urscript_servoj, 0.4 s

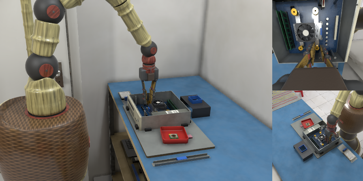R joints -20 13 38 95 0 33 107, 528 180 59, 1 0 -100, -100 -5 -1, 20. Torso joints 250. Camera 184 -1145 686, 19 90 -39, 98 -20 1
servoj([-0.3477, 0.2286, 0.6576, 1.6545, -0.0081, 0.5817, 1.8757])
rq_move(216)
set_torso([0.250])

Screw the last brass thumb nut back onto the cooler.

servoj([-0.3509, 0.2686, 0.6420, 1.6101, -0.0029, 0.6144, 1.8816])
rq_move(219)
